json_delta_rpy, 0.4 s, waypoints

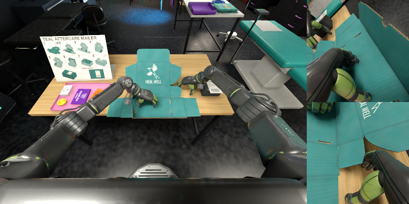R 620 -216 826, 0 -1 -100, 53 85 -1, 76, tips 15 1 124, 21 92 125, 4 93 125, -13 93 122, -28 95 107. L 505 36 817, 1 -1 -100, -3 100 -1, 79, tips 16 1 125, 21 -92 126, 4 -93 125, -13 -95 122, -28 -96 107. Base. Head 0 54. Camera 96 -1 1430, 58 0 -81, 0 -100 0

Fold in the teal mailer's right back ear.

{"right": {"position": {"x": -40.0, "y": 0.0, "z": 0.0}, "rotation": {"roll": -0.1, "pitch": 0.0, "yaw": 0.1}, "grip": 0.80, "thumb": {"thumb_x": -0.1, "thumb_y": 0.0, "thumb_z": 0.0}, "index": {"index_x": -0.5, "index_y": 0.2, "index_z": 0.0}, "middle": {"middle_x": 0.0, "middle_y": 0.7, "middle_z": 0.7}, "ring": {"ring_x": 0.0, "ring_y": 0.6, "ring_z": -0.2}, "little": {"little_x": -0.2, "little_y": -0.8, "little_z": 0.8}}, "left": {"position": {"x": -1.6, "y": 1.9, "z": -6.2}, "rotation": {"roll": 0.0, "pitch": 0.3, "yaw": 0.1}, "grip": 0.67, "thumb": {"thumb_x": -0.5, "thumb_y": -5.0, "thumb_z": 0.0}, "index": {"index_x": 0.0, "index_y": 0.0, "index_z": 0.1}, "middle": {"middle_x": -0.1, "middle_y": 0.3, "middle_z": 1.2}, "ring": {"ring_x": 0.0, "ring_y": -0.2, "ring_z": 0.0}, "little": {"little_x": 0.1, "little_y": -0.2, "little_z": 0.4}}, "base": {"forward": 0.5, "left": 0.0, "turn_left": 0.0}, "head": {"pan": 0.1, "tilt": 0.0}}
